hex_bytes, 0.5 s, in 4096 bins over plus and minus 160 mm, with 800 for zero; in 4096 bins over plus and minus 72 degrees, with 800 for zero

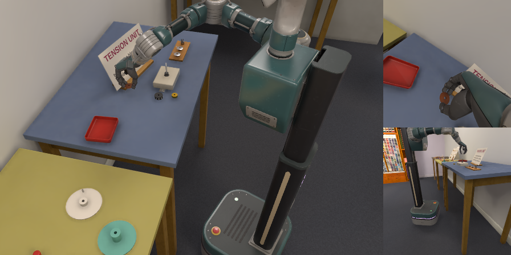R -232 795 994, 1 100 0, -91 1 41, 24, tips 15 26 124, 24 65 126, 6 66 125, -10 41 59, -22 41 54. Base. Camera 1798, 1 72 69, 100 -1 0

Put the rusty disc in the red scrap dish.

D8D9239787F78067B6E5C800800800800800800800800800800800800800800800800800800
